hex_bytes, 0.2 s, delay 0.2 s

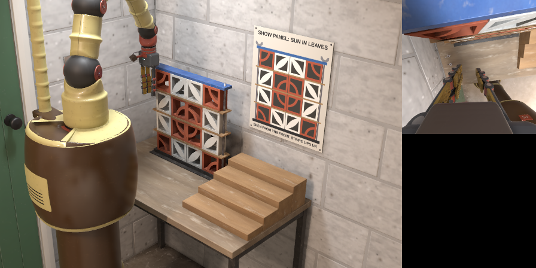R -221 883 2409, 1 100 -1, 65 -1 -76, 36. Base. Camera 1255, 0 41 91, 100 -1 0

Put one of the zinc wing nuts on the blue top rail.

7CC6CC9CD7F68064FFB97800800800
